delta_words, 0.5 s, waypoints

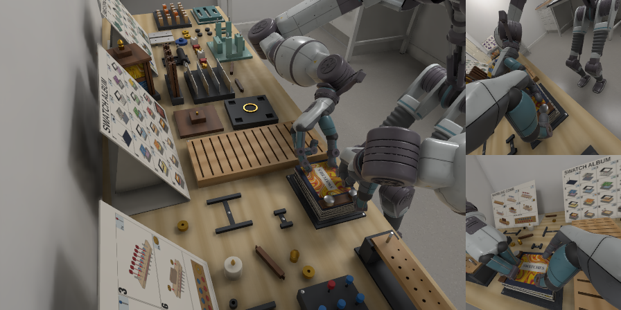R 216 577 602, 21 70 -68, -96 0 -29, 27, tips 22 25 153, 22 90 154, 8 54 93. L 273 585 504, 1 100 -1, 5 -1 -100, 18, tips 25 -31 133, 25 -85 135, 9 -54 93. Base. Camera 650, 0 67 74, 100 1 0

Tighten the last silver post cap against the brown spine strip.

R left 1 down 6 near 1 tipaway 0 open 1t493500500i500500500m500500500 L right 1 near 4 ccw 53 tipleft 1 open 1t500501500i500500500m500500500 B500500500
